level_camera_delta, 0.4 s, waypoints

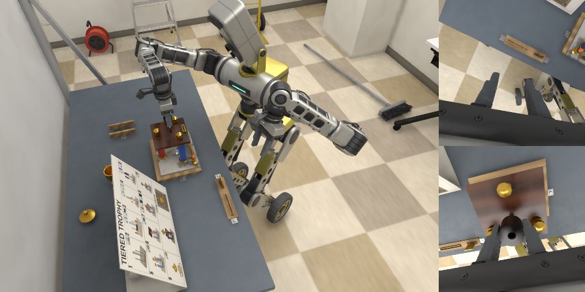R -238 884 978, 0 100 -1, -28 1 96, 35. L 104 812 748, -26 95 -14, -48 0 88, 42. Base. Camera 1106, -3 73 68, 100 4 0

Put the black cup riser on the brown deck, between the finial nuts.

R500507499500500500490 L500500500 B500500500
